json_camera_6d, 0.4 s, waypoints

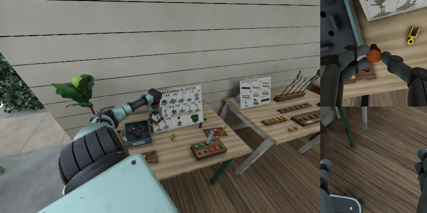R 351 591 308, 58 16 80, 72 35 -60, 126, tips 0 -75 146, 12 74 147, -12 74 147. L -32 112 854, 0 77 63, 100 0 -1, 15, tips 0 19 145, 12 -14 146, -12 -13 146. Base. Head 53 39. Camera 1608, 0 -78 -63
{"right": {"position": [0.351, 0.591, 0.308], "rotation": [0.376, -0.923, -0.087, 0.720, 0.350, -0.599], "gripper": 0.126, "thumb": [0.000, -0.075, 0.146], "index": [0.012, 0.074, 0.147], "middle": [-0.012, 0.074, 0.147]}, "left": {"position": [-0.032, 0.112, 0.854], "rotation": [0.012, -0.632, 0.775, 1.000, 0.004, -0.013], "gripper": 0.015, "thumb": [0.000, 0.019, 0.145], "index": [0.012, -0.014, 0.146], "middle": [-0.012, -0.013, 0.146]}, "base": [0.000, 0.000, 0.000], "head": [0.934, 0.679]}

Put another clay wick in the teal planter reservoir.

{"right": {"position": [0.351, 0.591, 0.308], "rotation": [0.376, -0.922, -0.087, 0.719, 0.350, -0.600], "gripper": 0.126, "thumb": [0.000, -0.075, 0.146], "index": [0.012, 0.074, 0.147], "middle": [-0.012, 0.074, 0.147]}, "left": {"position": [-0.165, 0.117, 0.919], "rotation": [-0.436, -0.566, 0.700, 0.900, -0.280, 0.335], "gripper": 0.001, "thumb": [0.000, 0.012, 0.143], "index": [0.012, -0.007, 0.144], "middle": [-0.012, -0.007, 0.144]}, "base": [0.000, 0.000, 0.000], "head": [0.933, 0.679]}
